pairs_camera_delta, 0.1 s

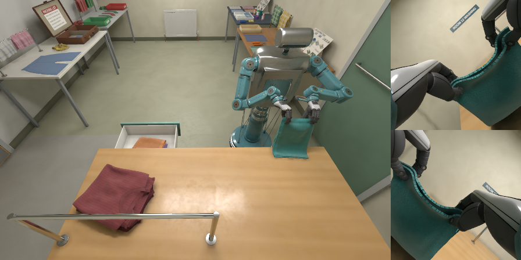R 572 -49 1118, 10 99 13, 12 12 -99, 1, tips 16 40 123, 20 56 125, 4 56 124. L 729 -51 1118, -9 99 14, 13 -13 98, 0, tips 17 -40 123, 22 -56 125, 4 -54 124. Base. Camera 1793, -1 -70 -72

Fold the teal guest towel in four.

R: position x=+0 y=-17 z=-15 rotation rx=+2.0 ry=-0.4 rz=+0.3 grip=-1 thumb thumb_x=+2 thumb_y=+16 thumb_z=-7 index index_x=+0 index_y=-11 index_z=-4 middle middle_x=+1 middle_y=-3 middle_z=-2 | L: position x=+0 y=-17 z=-15 rotation rx=+2.0 ry=+0.4 rz=-0.4 grip=-1 thumb thumb_x=+0 thumb_y=-17 thumb_z=-7 index index_x=-1 index_y=+12 index_z=-5 middle middle_x=+0 middle_y=+4 middle_z=-2 | base forward=+0 left=+0 turn_left=+0.0
